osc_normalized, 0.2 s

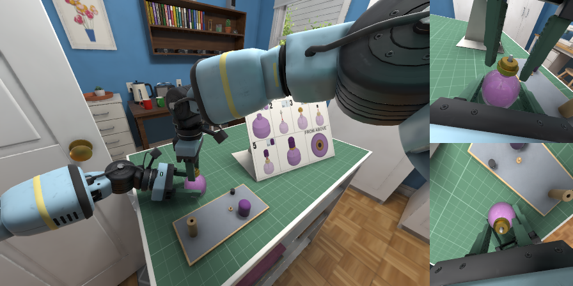R 583 -15 83, 1 0 -100, -96 28 -1, 44. L 582 -17 33, 0 -95 -30, -100 -1 1, 70. Base. Camera 244 -16 372, 85 -16 -50, -18 -98 0

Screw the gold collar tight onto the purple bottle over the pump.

[0.002, -0.001, -0.005, -0.002, 0.001, 0.039, 0.21, 0.000, 0.000, 0.000, 0.000, 0.000, 0.000, -0.10, 0.000, 0.000, 0.000]
